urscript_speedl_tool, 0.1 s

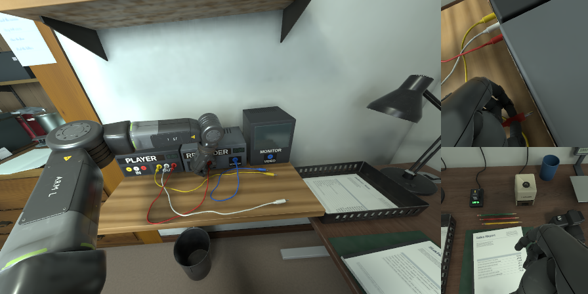R 439 244 79, -15 82 55, 86 38 -33, 50, tips 15 2 125, 15 91 125, 7 43 74, -10 40 66, -21 39 60. L -79 375 472, 34 89 31, 93 -37 5, 0, tips 18 -36 106, 19 -56 108, 6 -45 62, -11 -43 56, -22 -42 51. Base. Head 33 22. Camera 407, -5 50 87, 100 9 0

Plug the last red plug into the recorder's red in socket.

speedl(in_tool([0.000, 0.000, 0.000, 0.00, 0.00, 0.00]), a=5) # right
rq_move(123) # right
set_thumb([0.000, 0.000, 0.000]) # right
set_index([0.000, 0.000, 0.000]) # right
set_middle([0.000, 0.000, 0.000]) # right
set_ring([0.000, 0.000, 0.000]) # right
set_little([0.000, 0.000, 0.000]) # right
speedl(in_tool([0.019, -0.006, 0.005, 0.03, 0.02, -0.09]), a=5) # left
rq_move(255) # left
set_thumb([0.000, 0.000, 0.000]) # left
set_index([0.000, 0.000, 0.000]) # left
set_middle([0.000, 0.000, 0.000]) # left
set_ring([0.000, 0.000, 0.000]) # left
set_little([0.000, 0.000, 0.000]) # left
set_base([0.000, 0.000, 0.00])
set_head([0.00, 0.00])
